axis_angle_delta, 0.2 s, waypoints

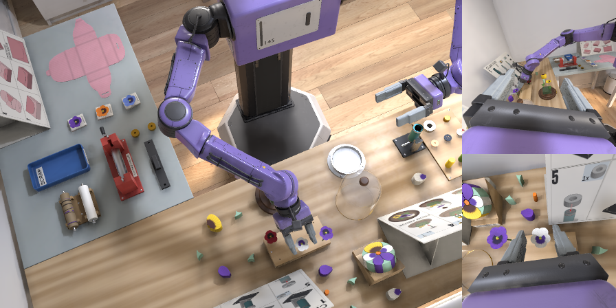R 703 -177 900, 63 9 -77, 15 -99 0, 54. L 500 137 1140, 6 -100 -7, -94 -4 -34, 94. Base. Camera 1009 -376 2332, -41 6 -91, 32 94 -8

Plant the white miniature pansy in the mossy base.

right gripper: 3.1
left position: 0.0 0.0 0.0
base: 0.0 0.0 0.0
